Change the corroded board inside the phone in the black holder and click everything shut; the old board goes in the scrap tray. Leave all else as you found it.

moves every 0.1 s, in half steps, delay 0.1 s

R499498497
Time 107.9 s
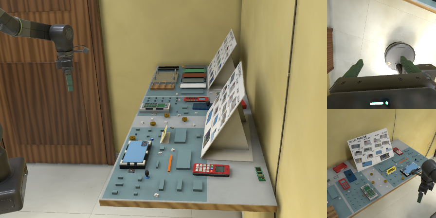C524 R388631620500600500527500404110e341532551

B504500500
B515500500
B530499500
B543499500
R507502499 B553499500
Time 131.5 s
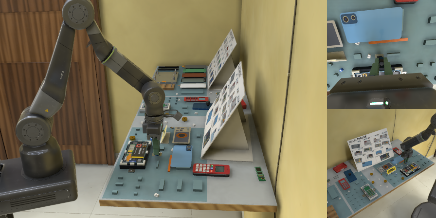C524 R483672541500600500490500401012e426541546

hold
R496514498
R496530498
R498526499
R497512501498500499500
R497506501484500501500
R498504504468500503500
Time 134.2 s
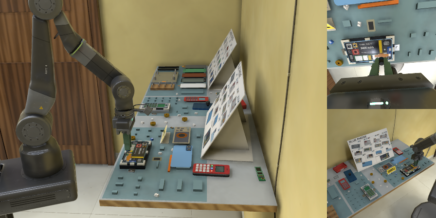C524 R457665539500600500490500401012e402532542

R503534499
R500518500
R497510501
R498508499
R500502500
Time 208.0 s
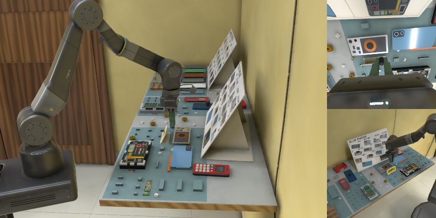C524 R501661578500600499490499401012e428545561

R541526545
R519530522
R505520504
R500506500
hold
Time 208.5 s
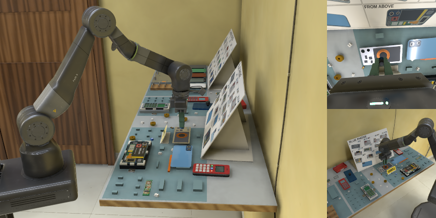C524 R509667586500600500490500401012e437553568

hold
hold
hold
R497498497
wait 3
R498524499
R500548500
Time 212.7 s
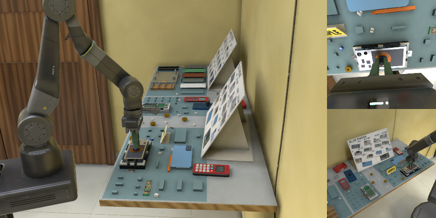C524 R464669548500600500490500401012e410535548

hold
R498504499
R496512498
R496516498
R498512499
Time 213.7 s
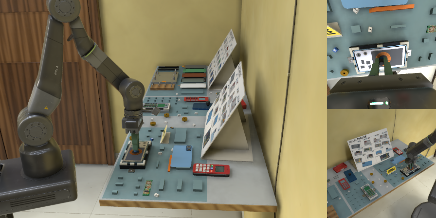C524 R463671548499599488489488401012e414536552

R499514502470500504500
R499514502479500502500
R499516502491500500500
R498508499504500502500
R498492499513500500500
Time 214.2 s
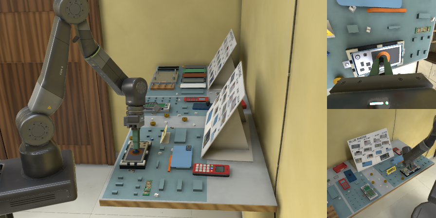C524 R463671549497594465490465407012e417539559

R497480497523500497500
R497476497530500496500
R500478496535500496500
R500478496537500497500
R499482497528500497500
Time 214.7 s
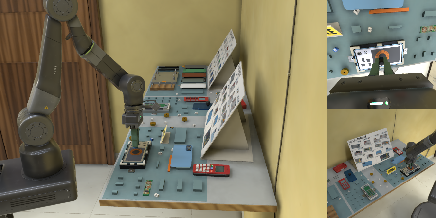C524 R463667548499599487489487401012e410535550

hold
R499498502503500499500
hold
R498500499
R508500497
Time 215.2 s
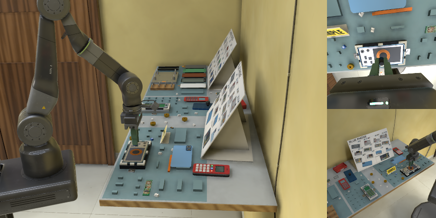C524 R463665548500600500489500401012e407533546

R527500495
R554500492
R582500489
R601500487
R608500486
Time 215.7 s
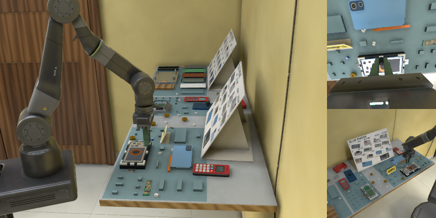C524 R477665546500600500489500401012e415536547

R606500485
R604500484
R589504488
R561510493
R531510494
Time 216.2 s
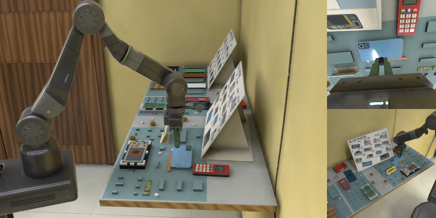C524 R505666543500600500489500401012e434546547

R510504498
R500500500
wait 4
R497498501
hold
hold
R498524504
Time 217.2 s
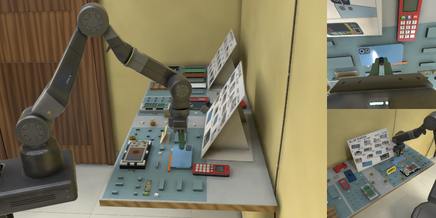C524 R507667543500600500489500401012e437548547

R499546506
R498540504
R497518501
R498510499
R498508499
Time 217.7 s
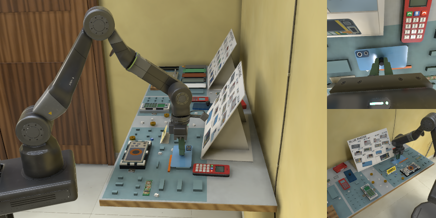C524 R507675543500600500489500401012e441551548

R498502499
R498498499
R498488499
R497474501
R490460502
R477456503
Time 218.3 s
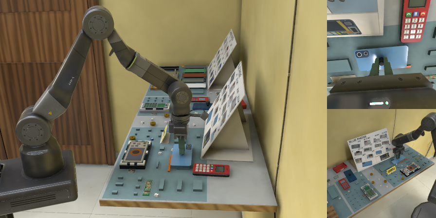C524 R507673543500600500489500401012e440550548

R449464505
R423476509
R409488511
R406494512
R406498512
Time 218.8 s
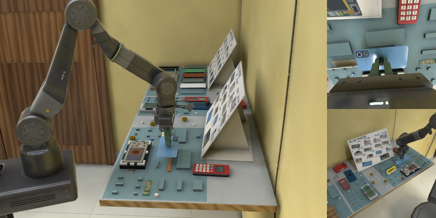C524 R492665545501600500489500401012e426541547

R405500511
R409502511
R419506509
R442512506
R465516504
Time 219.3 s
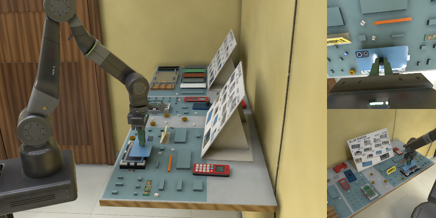C524 R468666548501600500489500401012e410534547

R487512500
R496504500
hold
hold
R500508500
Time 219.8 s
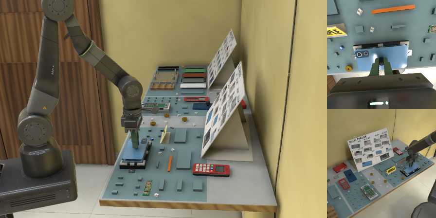C524 R463668548500600500489500401012e410534547

R500516500
R500514500
R500508500498500499500
R499504502487500500500
R498504504475500502500
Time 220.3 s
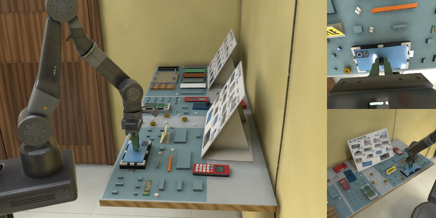C524 R464671548500600498489498401012e412535548

R498506504470500504500
R499510502467500505500
R499514502468500503500
R501516503472500503500
R499518502486500502500
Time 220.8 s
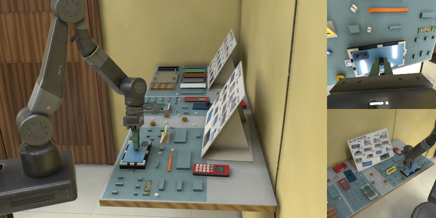C524 R463671549498595469490469405012e416538557

R499516502
R498502499511500501500
R499486497519500498500
R499476497528500497500
R497474497534500498500
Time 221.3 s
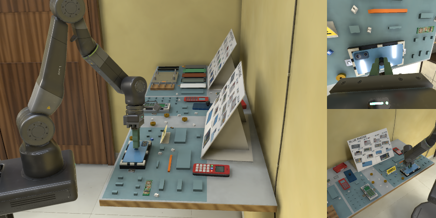C524 R464669549498596474490474404012e415538556

R497478497537502497500
R499482497533502495500
R501488498520500496500
hold
hold
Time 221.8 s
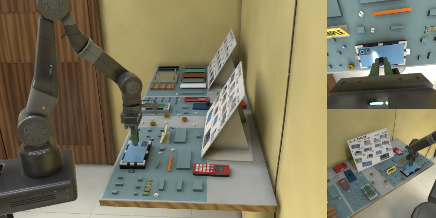C524 R464665548501600500489500401012e406533547

hold
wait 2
R498500499
R498500499502500501500
hold
hold
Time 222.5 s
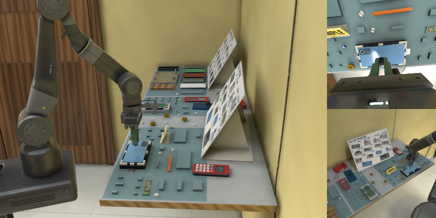C524 R464665548501600500489500401012e406533546

hold
R504500482
R512500459
R522500433
R529500412
R531500398498498499500
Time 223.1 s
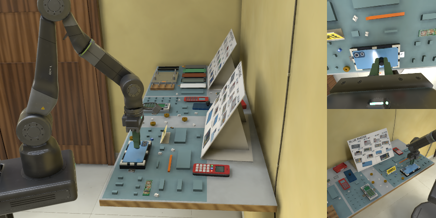C524 R466665540500600501489501401012e409534544

R532502396
R529518403
R526536419
R516544450
R505542480
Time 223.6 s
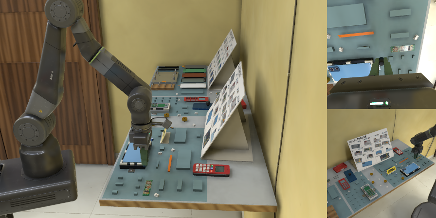C524 R475669515501600501490501401012e420538534

R500532496
R500524500
R499514502
R499508502
R497502501
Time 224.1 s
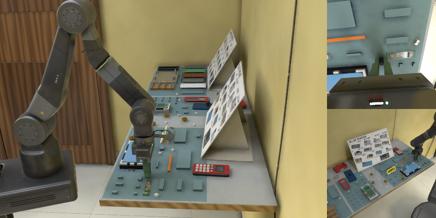C524 R476678512501600500490500401012e428542532

hold
hold
hold
R497500501
hold
R497500503
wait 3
R497500501500500500513
hold
hold
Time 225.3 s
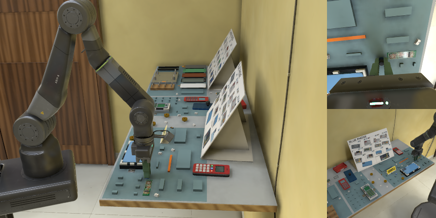C524 R476678512501600500490500401012e428542532

hold
hold
R500498500
R500484500
R500460500
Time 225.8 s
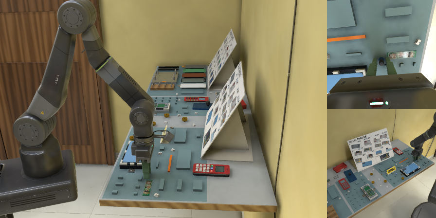C524 R476678512501600500490500401025e428542532

R499450493500500500491
R498460479
R500476456
R500488432
R500502423
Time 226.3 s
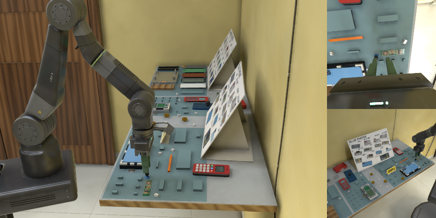C524 R476668505501600500490500400025e421538530

R500518428499500502500
R500528447
R499528473
R499520493
hold
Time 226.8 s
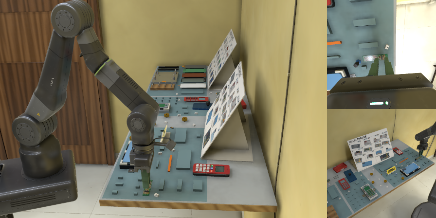C524 R477674491500600500490500400016e427542522

hold
hold
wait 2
R497512501
R497524501
R498522499
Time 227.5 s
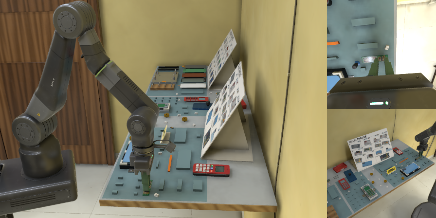C524 R476676491500600500490500400016e429543522

R497512501
R497506501
hold
hold
R497500501500500500484
hold
